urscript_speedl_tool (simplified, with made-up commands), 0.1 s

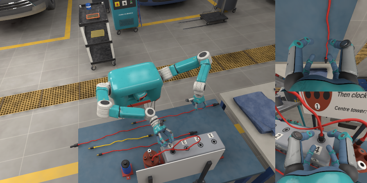R 122 1037 552, 51 29 -81, -71 67 -20, 49, tips 0 -32 123, 30 0 123, 0 30 123, -30 0 123. L 392 1123 897, 15 99 3, -83 11 54, 53, tips 0 33 123, 34 0 123, 0 -34 123, -33 0 123. Base. Camera 1213, -5 72 69, 100 6 0

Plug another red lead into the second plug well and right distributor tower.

right: speedl(in_tool([-0.028, 0.018, -0.193, -0.09, -0.39, -0.34]), a=5)
right: rq_move(161)
right: set_thumb([0.000, 0.000, 0.000])
right: set_index([0.000, 0.000, 0.000])
right: set_middle([0.000, 0.000, 0.000])
right: set_ring([0.000, 0.000, 0.000])
left: speedl(in_tool([-0.058, -0.040, 0.020, 0.00, 0.00, 0.00]), a=5)
left: rq_move(147)
left: set_thumb([0.000, 0.000, 0.000])
left: set_index([0.000, 0.000, 0.000])
left: set_middle([0.000, 0.000, 0.000])
left: set_ring([0.000, 0.000, 0.000])
set_base([0.000, 0.000, 0.00])
